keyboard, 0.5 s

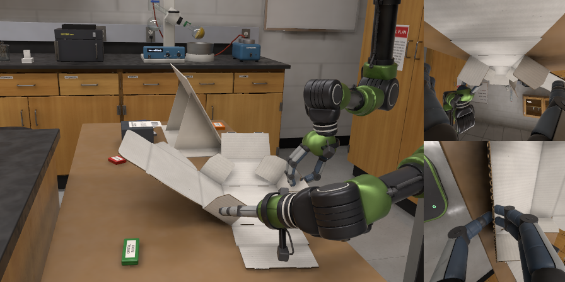R 228 410 1012, -50 86 -6, -86 -50 -10, 0, tips 0 -9 145, 12 7 146, -12 6 146. L 138 399 782, 2 53 85, -100 -6 6, 126, tips 0 103 127, 12 -102 129, -12 -101 129. Base. Camera 464, 1 29 96, 100 -3 0

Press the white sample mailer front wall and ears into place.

R> z38 thumb 0 -23 1 index 0 25 0 middle 0 25 0
